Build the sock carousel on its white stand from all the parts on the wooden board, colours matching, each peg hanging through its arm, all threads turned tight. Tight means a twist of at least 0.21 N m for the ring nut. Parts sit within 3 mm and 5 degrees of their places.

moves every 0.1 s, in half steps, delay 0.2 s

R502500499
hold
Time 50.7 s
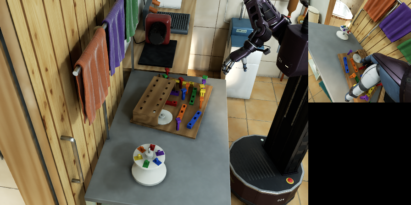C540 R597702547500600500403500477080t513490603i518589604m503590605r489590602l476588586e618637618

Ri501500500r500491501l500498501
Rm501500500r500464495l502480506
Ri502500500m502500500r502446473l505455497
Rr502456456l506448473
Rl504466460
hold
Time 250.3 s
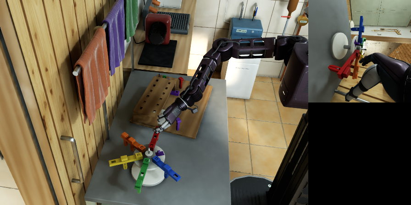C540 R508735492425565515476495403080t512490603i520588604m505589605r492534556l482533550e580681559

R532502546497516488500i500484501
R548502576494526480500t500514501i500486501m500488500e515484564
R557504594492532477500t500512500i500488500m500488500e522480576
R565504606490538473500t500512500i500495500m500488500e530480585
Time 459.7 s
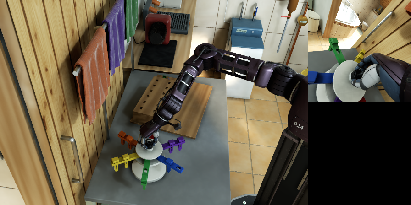C540 R498735461500600500406500467022t513520604i521554605m505555605r492534552l483534546e555669522

Rt504524492i497488496m499489496r500500498
R501498502t505526491i497487496m500487495r500500498l500500498
Rt505527491r500501498
R501498502500502500500l500501499
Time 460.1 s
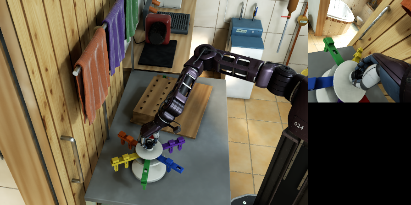C540 R498736461499600500403499476022t511520604i520554605m505556605r492534550l482534544e554669521

R501500502499516498500t505527490
R501500502499526498500e492492484
R501500502502522499500t506527490r499501499
R501498502502512499500
R502500503500504500500
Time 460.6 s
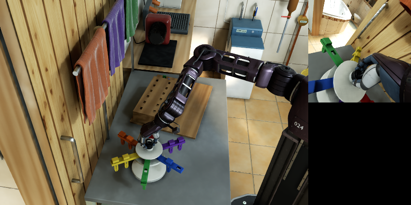C540 R498736461500600500401500484022t510521604i520554605m506556605r492535548l482535543e554668520

Rt509527490m499486494r500501499
hold
hold
R501500502502512499500
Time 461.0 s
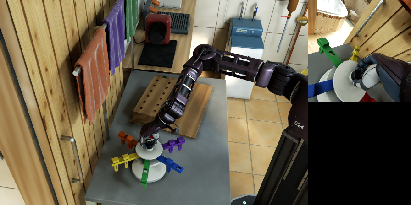C540 R498736461500600500401500488021t510521604i521553605m506556605r491535547l482535543e553668520

R501500502502522499500t510527490i497487495
R501500502503520501500
hold
R501500502500504500500
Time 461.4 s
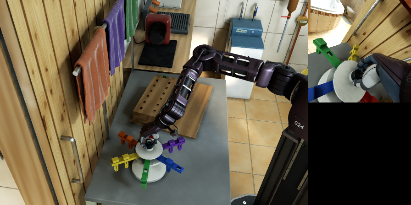C540 R498736461500600500400500498021t510521604i521553605m506556605r491536547l482535543e552667518

hold
Rt512527490
R502500503500504500500
R502500503500510500500
R502500503500512500500t513528489i497487495
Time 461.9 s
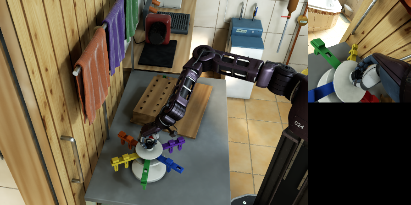C540 R498736461500600500400500499021t510521604i521553605m506556605r491536547l482535543e552667517

hold
hold
hold
Rt507514496i498493498m499493497
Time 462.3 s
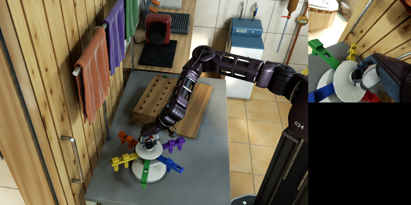C540 R498736461500600500400500503021t511521604i521553605m506556605r491536547l482535543e552667517

Rt499500500i500499500m500499500
Rt499498500i500502500m500502500
Rt500496500i500504500m500504500
Rt501491500i500512500m500511500r500500501l500500501
Rt501492500i500513500m500509500r500497503l500499503
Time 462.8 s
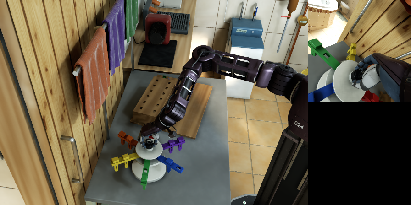C540 R498736461500600500400500504025t511518604i521555605m506557605r491536547l482535543e552667517

Rt501496500i499509500r500498505
R502498496t501500500i499502500m500501500r500499503l500498504
Rr500500502l500500503
Rr500500502
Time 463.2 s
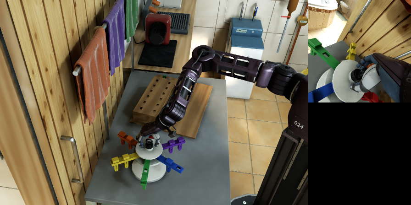C540 R498736462501600500400501504043t512511604i521568606m506567605r492534551l482534546e552668517

Rl500500501
Rr500500502l500500501
Rr500500502
Rl501500501
Rr500500502
R503496501
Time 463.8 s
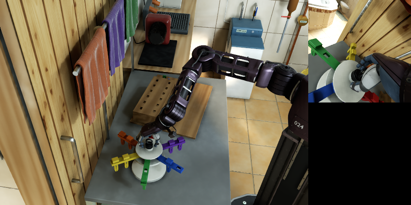C540 R498736461501600500400501504042t512512604i520566606m506566605r492534554l482534549e552667517

R503480501l500499501
R503458498
R503434498
R503420498
R503416501
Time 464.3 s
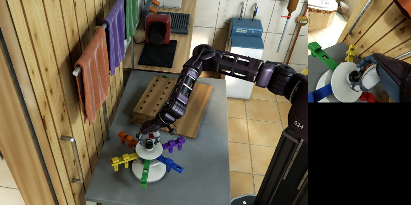C540 R498731461500600500400500504042t512512604i520566606m506566605r492534556l482533550e552667518

R503424501
R503436501
R502452499
R502472499
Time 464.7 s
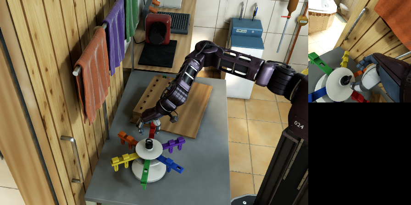C540 R498714462500600500400500504042t512512604i520566606m506566605r492534556l482533550e554663521

hold
R502498499
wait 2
B497497498
B490490491
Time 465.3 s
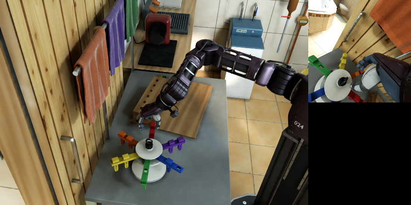C540 R498711461501600500400501504042t512512604i520566606m506566605r492534556l482533550e554662521

B480479481
R504498510498500501500 B470469472
B461461465
B456457461
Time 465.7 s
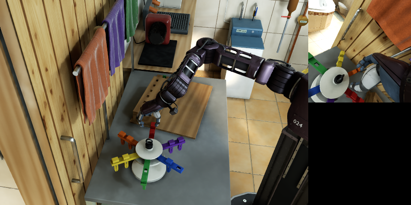C540 R498711469501600501400501507042t512512604i520566606m506566605r492534556l482533550e556662529

B455456460
B458458462
B463464467
B472472474
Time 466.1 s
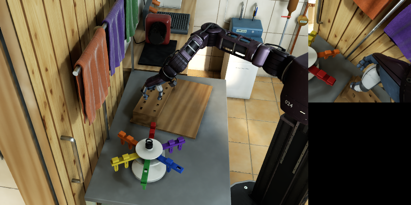C540 R502711513500600499401500517042t512512604i520566606m506566605r492534556l482533550e565663564

B482482483
B492491492
B494492494
B489482487
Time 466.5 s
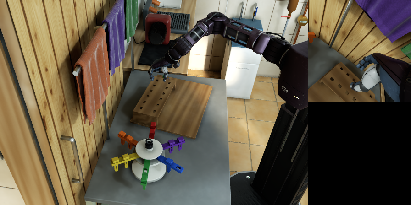C540 R508710542500600499403500525042t512512604i520566606m506566605r492534556l482533550e574662588

B480469476
B473458467
B468451462
B466448460
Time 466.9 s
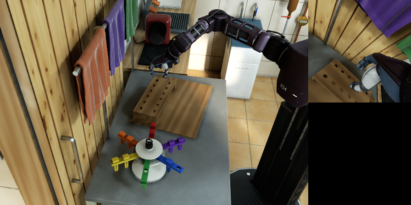C540 R508711553500600501404500528042t512512604i520566606m506566605r492534556l482533550e578662599

B466450461
B469454464
B475462470
B483473479
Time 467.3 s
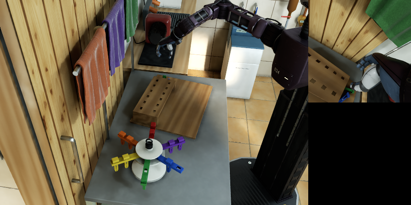C540 R517711597500600499408500539042t512512604i520566606m506566605r492534556l482533550e590663633

B491486489
hold
hold
hold
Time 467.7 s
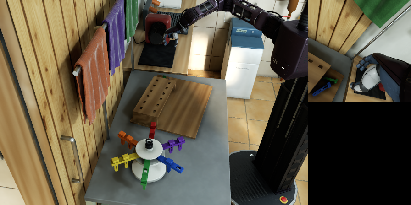C540 R525711622500600499410500545042t512512604i520566606m506566605r492534556l482533550e599662652

hold
hold
hold
hold
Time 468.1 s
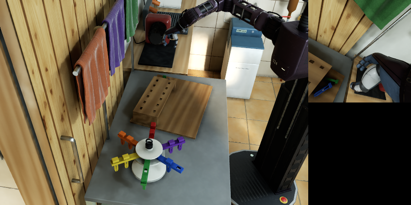C540 R524711620500600500410500544042t512512604i520566606m506566605r492534556l482533550e599662652

hold
hold
Rt500497501i499504501m499495498
Rt500490501i496512501m499485489
